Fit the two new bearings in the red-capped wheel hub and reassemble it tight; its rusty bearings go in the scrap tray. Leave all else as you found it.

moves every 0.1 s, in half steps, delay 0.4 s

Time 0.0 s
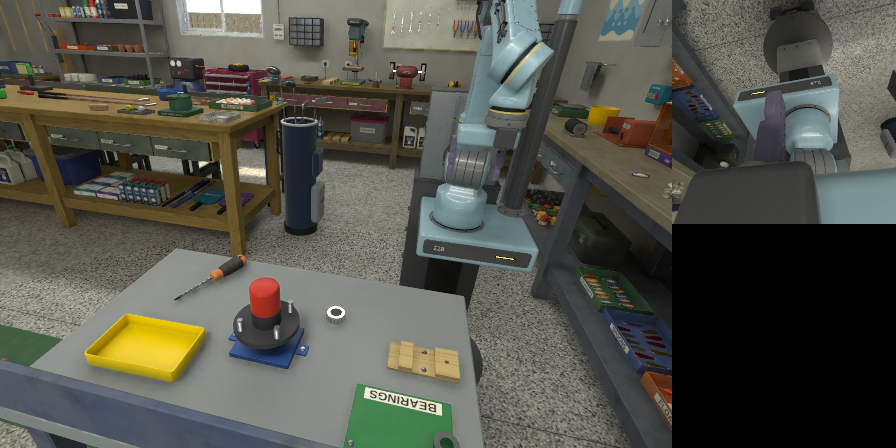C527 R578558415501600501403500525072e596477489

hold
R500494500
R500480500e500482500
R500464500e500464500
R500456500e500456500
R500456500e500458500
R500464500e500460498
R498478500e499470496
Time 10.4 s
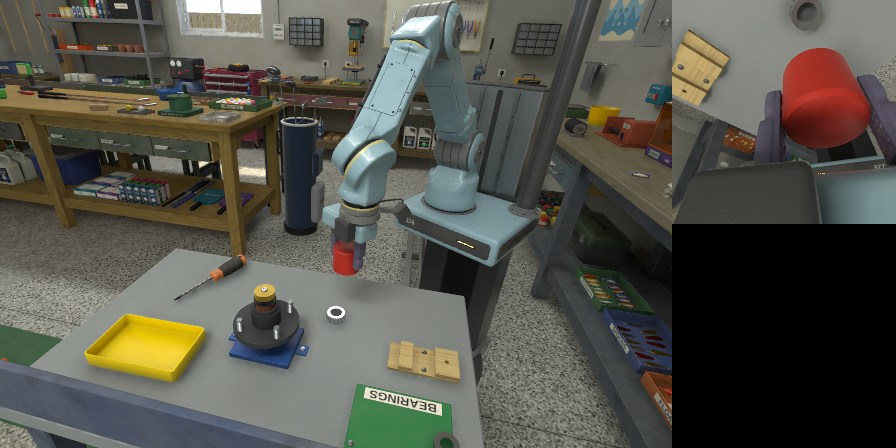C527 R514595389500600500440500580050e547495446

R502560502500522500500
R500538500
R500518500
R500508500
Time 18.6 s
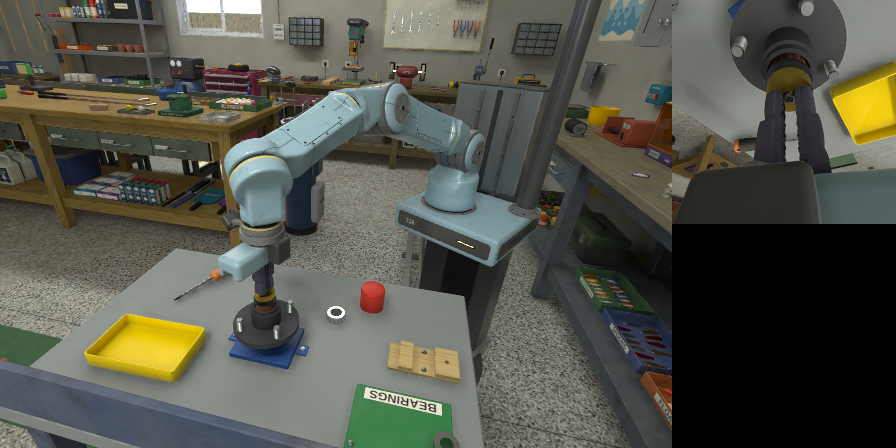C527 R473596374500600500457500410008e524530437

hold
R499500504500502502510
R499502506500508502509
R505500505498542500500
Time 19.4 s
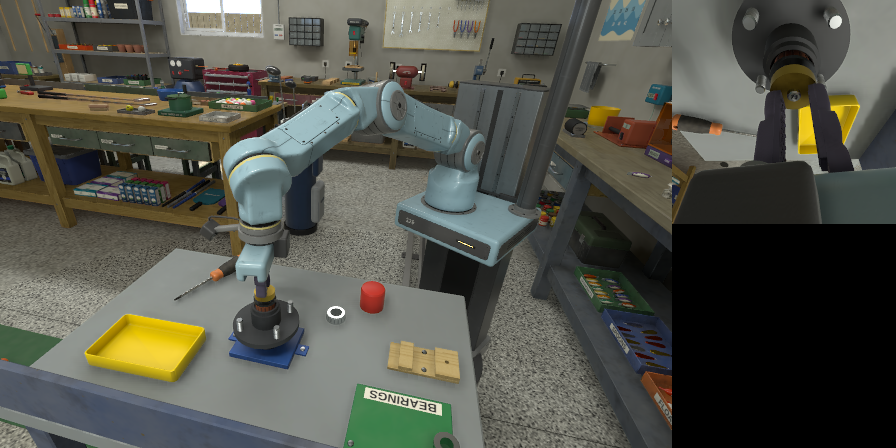C527 R473596375500600500492500400017e522530438

R505500493500604500500
R503500493500602500500
R503500493498604500500
R501500492498604500500
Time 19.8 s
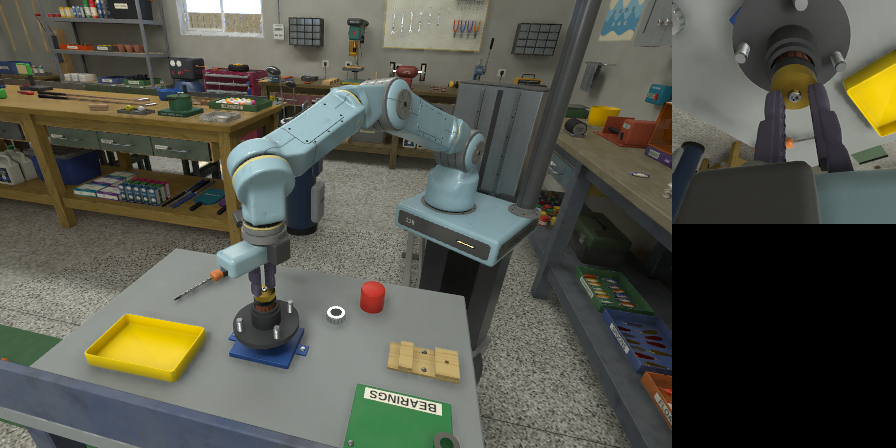C527 R474596374500600500427500431017e525528437

R499498492500606498500
R497500492500608498500
R495502495500606500500
R495502495500606500500
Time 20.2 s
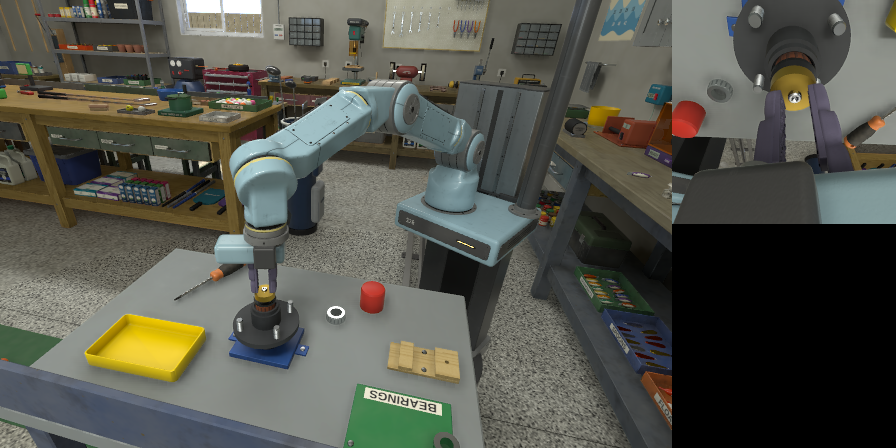C527 R475596373499600500400499503017e528528434

R493500495500608498500
R493500497500606498500
R494500499500606500500
R492498501500608500500
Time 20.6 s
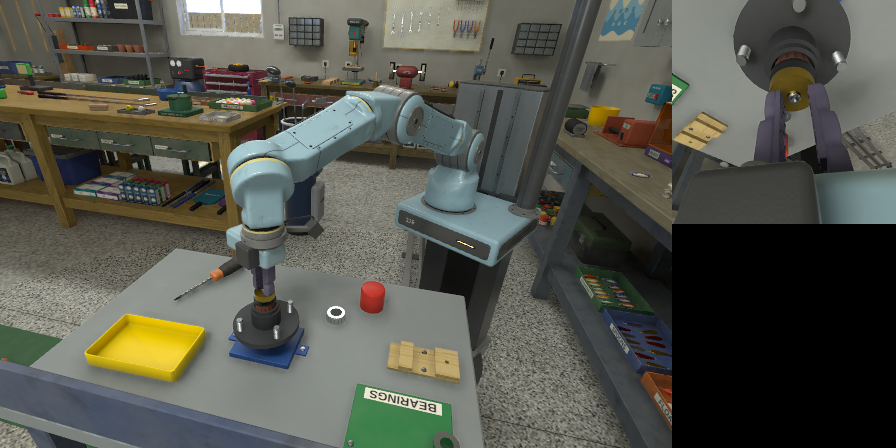C527 R474596371499600500434500575017e530531431

R492500501498608498500
R492502503498606498500
R495500505500606500500
R495500505500606500500
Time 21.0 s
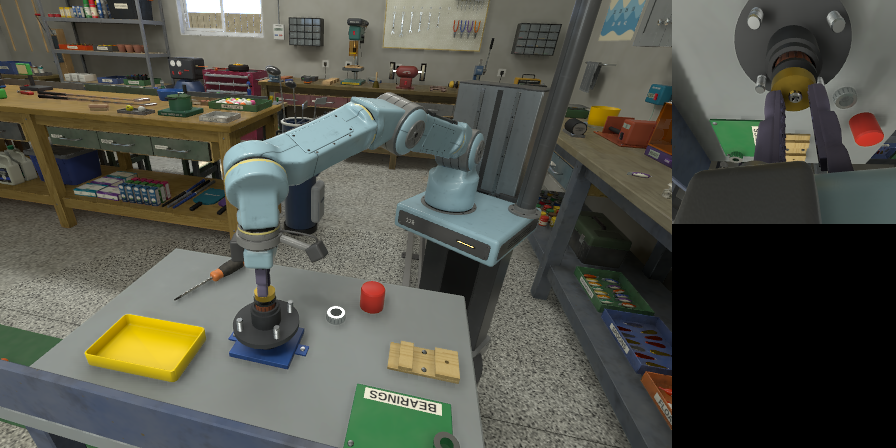C527 R473596371500600500509500600017e530535429

R495500507500604498500
R497500509500602498500
R499502508500602500500
R503502506500602500500
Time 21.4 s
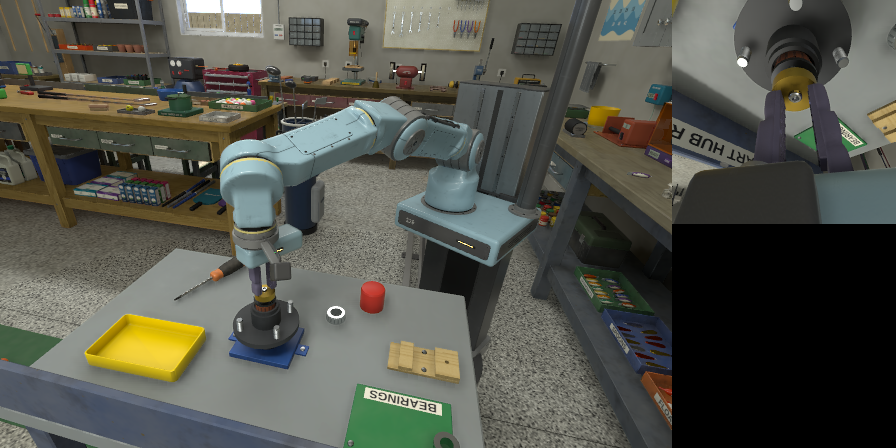C527 R471596372500600500579500561017e531538428

R505500503498602500500
R507500503498596500482
R506500501500562500500
R502500500500522500500
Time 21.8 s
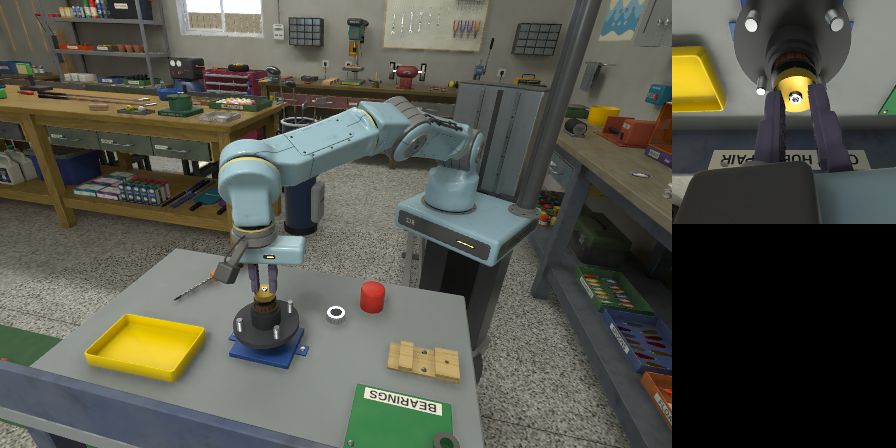C527 R471596373500600501599500487017e532538426

hold
R500500500500500500500
hold
R498500500500496500500
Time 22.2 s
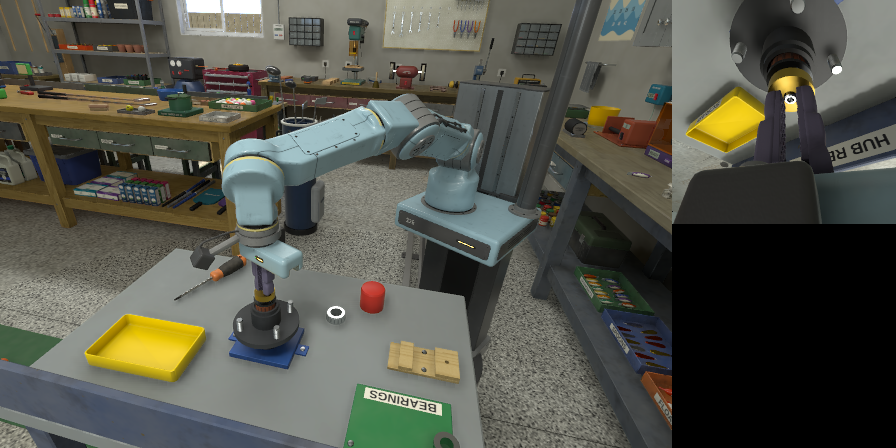C527 R472596374500600500577500436009e535536425

R498500498500460500500
R497500496500416500500
R497500496500396502500
R497500496500392502500
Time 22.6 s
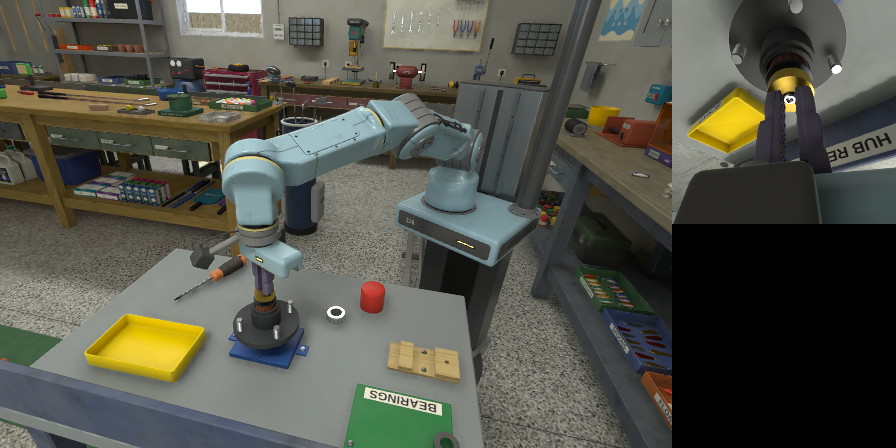C527 R472596374500600500577500436008e535536425

R499500496500392500500
R499500496500392500500
R499500496500392502500
R502500498500394502500
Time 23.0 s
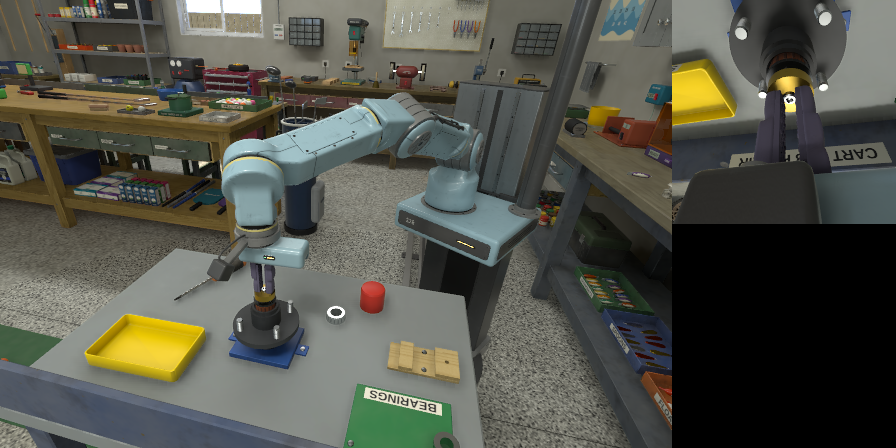C527 R472596373500600500600500492008e534536426

R502500498500392502500
R502500498502392502500
R502500500502394502500
R502500500500392502500
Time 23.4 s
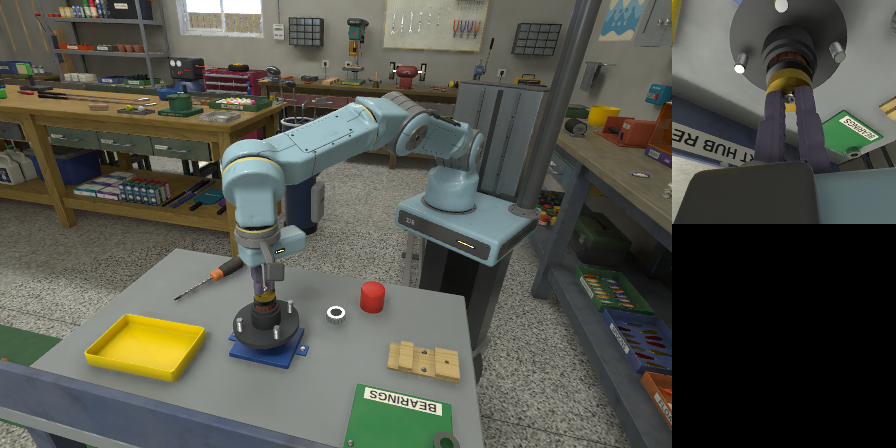C527 R472596372500600500574500567008e531535428

R502500500500394502500
R502500502500392502500
R502500502500394502500
R503500504500392502500
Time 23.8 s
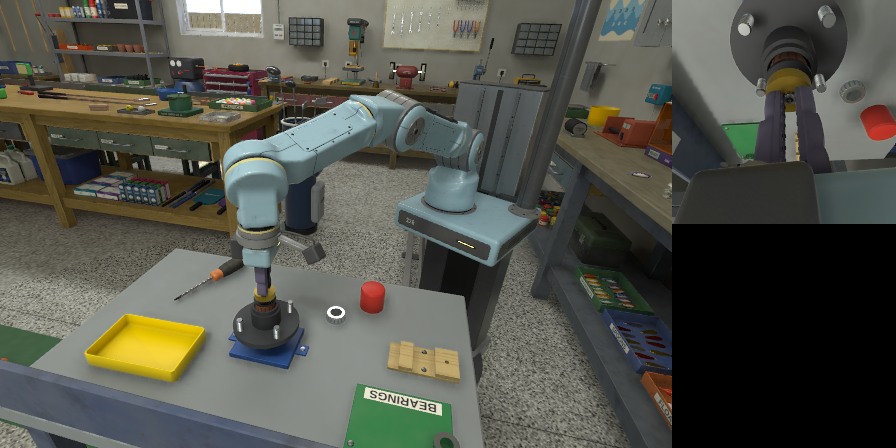C527 R473596372500600500502500600008e530534429

R501500504500392502500
R501500504502394502500
R501500504502396502500
R499500504500398500500
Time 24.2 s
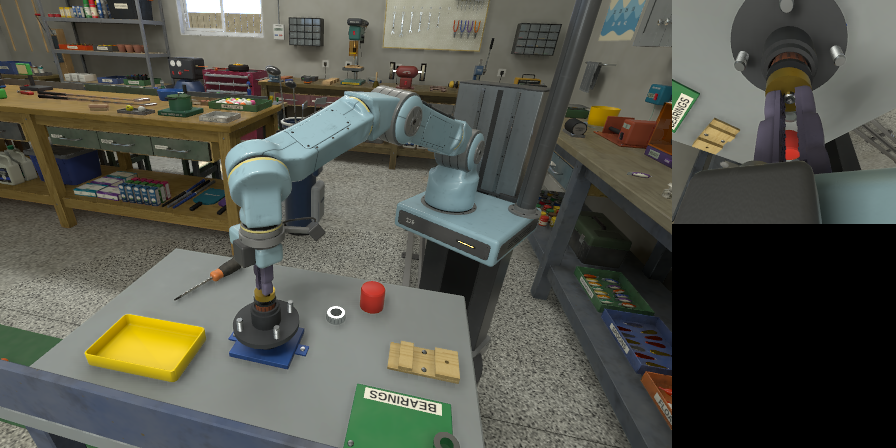C527 R474596372500600500428500570008e529532431

R499500504500398500500
R499500504500396500500
R497500505500398500500
R496500503500398502500
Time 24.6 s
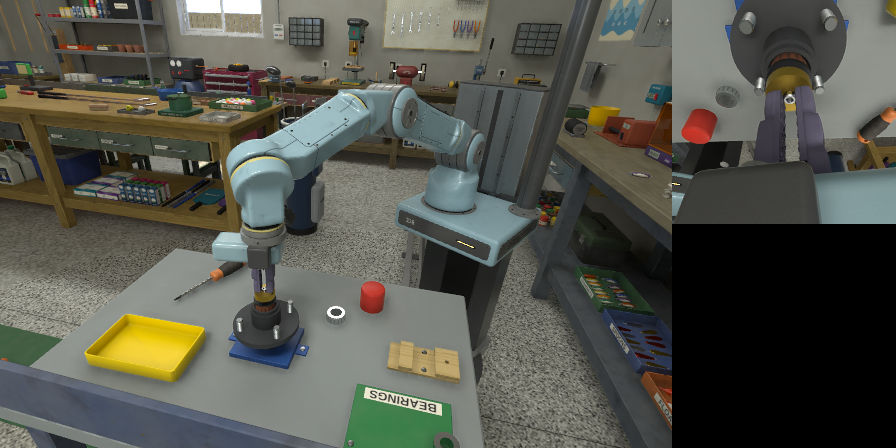C527 R474596373500600500400500497008e527530434

R496500503500400502500
R496500503500400500500
R496500503500410500500
R498500500500444500500
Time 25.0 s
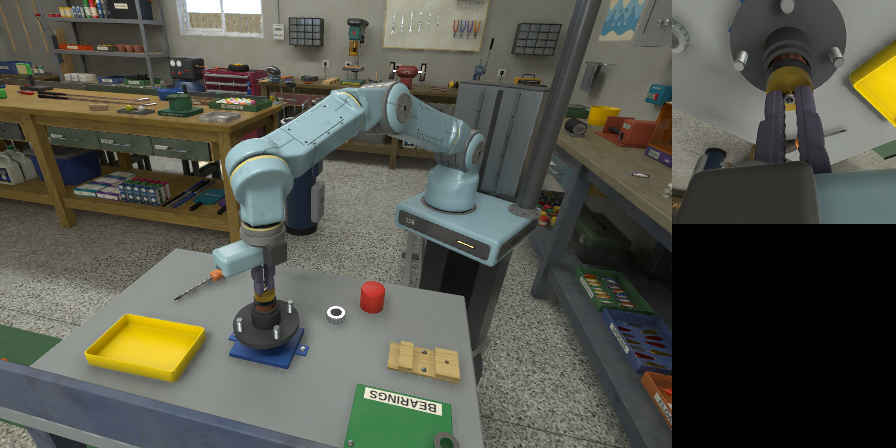C527 R474596374500600500432500427008e525530436

R498500500500482500500
hold
hold
R501500504500500500510
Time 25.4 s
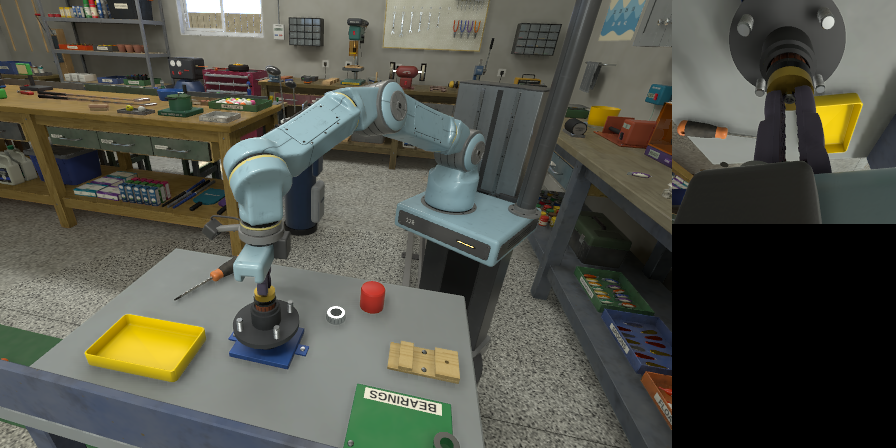C527 R473596374500600499494499400008e523530438

R501500506500506500509
R503500506500542500500
R506500501500580500500
R508500499500596500500
R508500497500600498500
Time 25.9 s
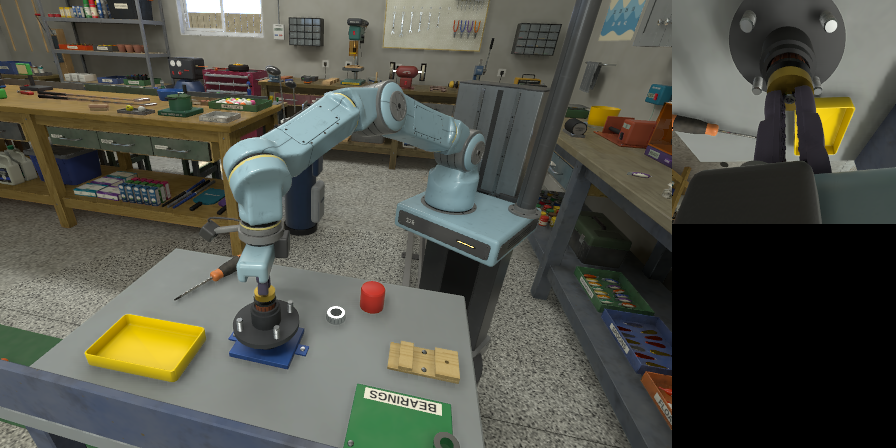C527 R473596374500600499498499400009e522530439

R505498495500602498500
R505500493500604500500
R503500493500602500500
R501500492500604500500
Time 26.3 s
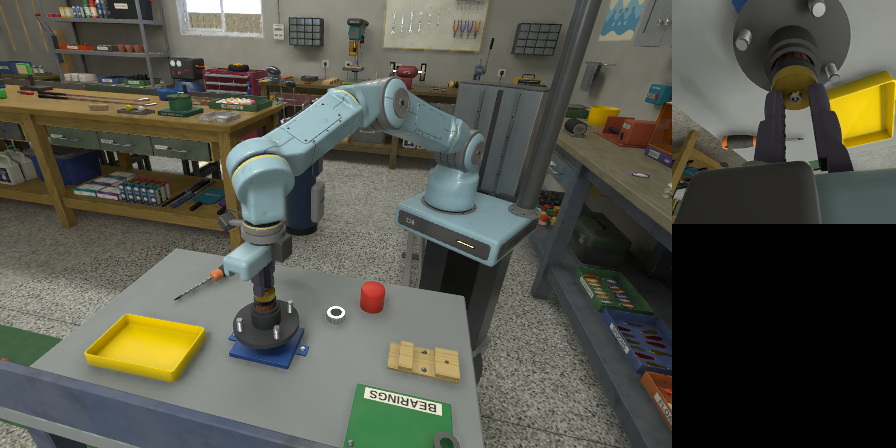C527 R474596375500600500450500413018e524528438

R501500492500606500500
R501500492498606500500
R497500492498606500500
R495500493500608498500
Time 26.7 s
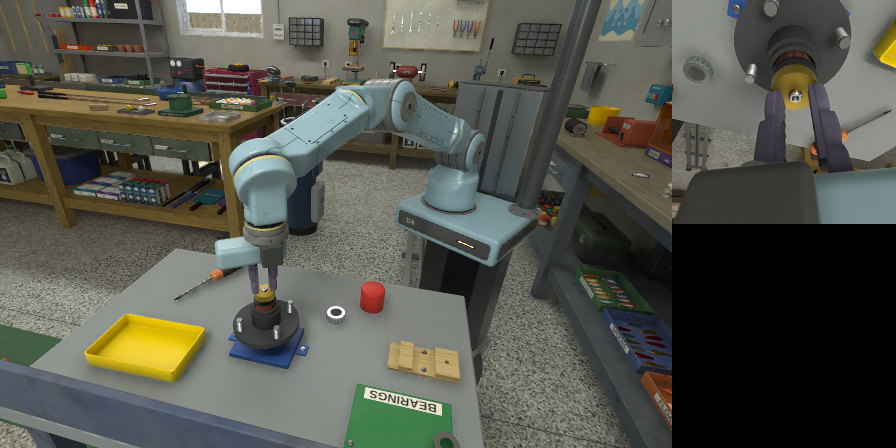C527 R475596374500600500404500474018e527528435

R495500495500606498500
R493500497500606500500
R493500497500608500500
R493502497500608498500
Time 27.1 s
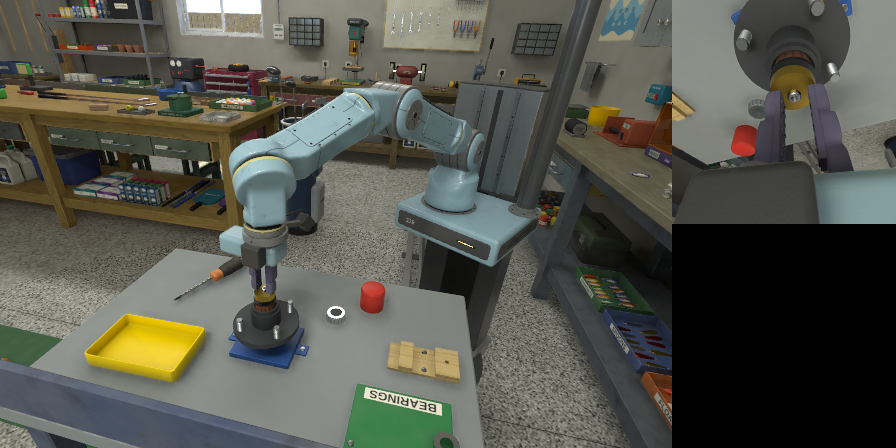C527 R475596372499600500415500552018e529530432

R492500501498606498500
R492500503498606500500
R492500503500606500500
R492502503500608498500
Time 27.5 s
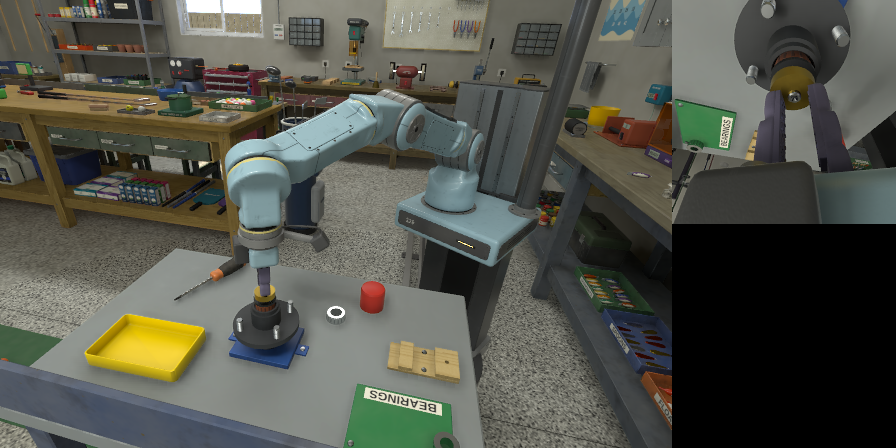C527 R473596371499600500479500598018e530534429

R495500505500606498500
R497498507500602500500
R497500507500602500500
R499502508498602500500
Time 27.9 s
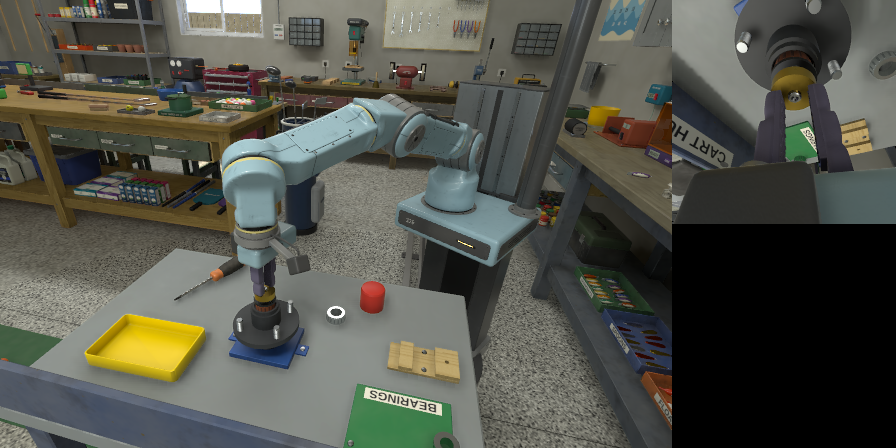C527 R472596371499600500557500582018e530537428

R501502508498602500500
R505498505500602498500
R507500503500598498482
R506500501500562500500
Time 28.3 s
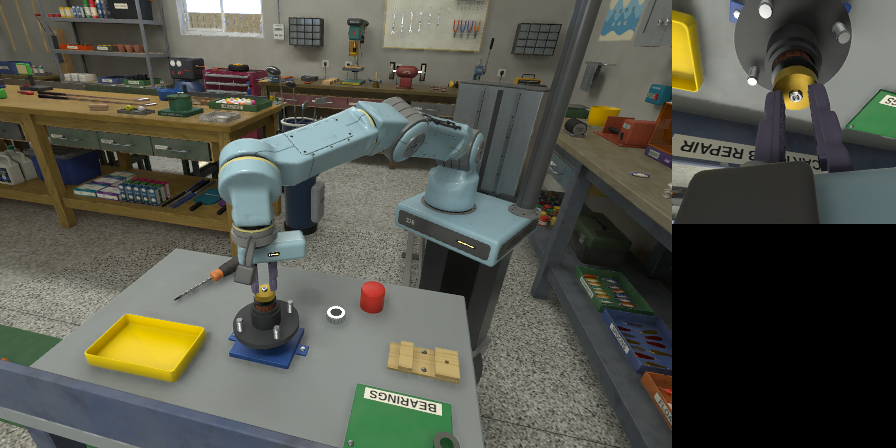C527 R471596372500600501599500517018e531538427

R504498499500522500500
hold
hold
hold
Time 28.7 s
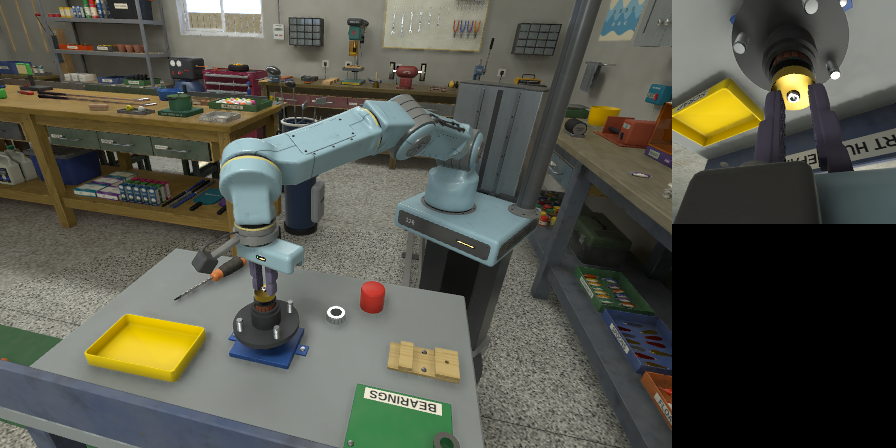C527 R472596374501600500582500443017e534536425

R498500500500494500500
R498500498500460500500
R497500496500418502500
R497500496500396502500
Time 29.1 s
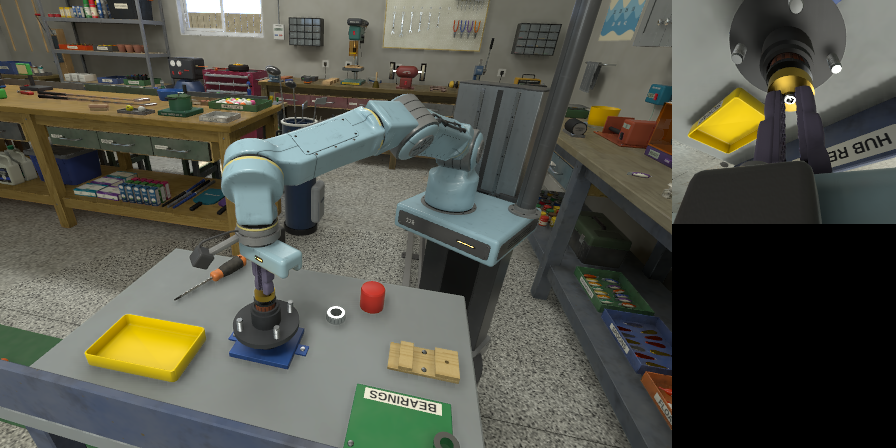C527 R472596374501600500576500436008e535536425

R497498496500392500500
R499498496500392500500
R499498496500392500500
R501498496500394500500
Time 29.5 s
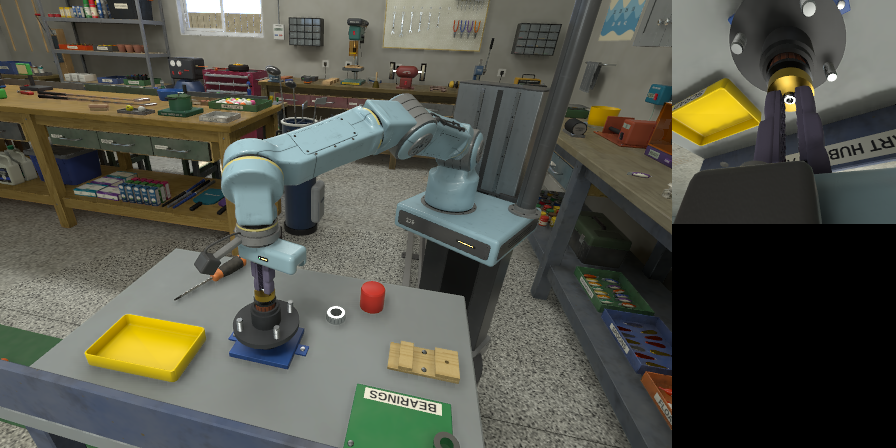C527 R472596373500600501592500462008e534536425

R502498498500394502500
R502498498500394502500
R502498498500392502500
R502498500500392502500
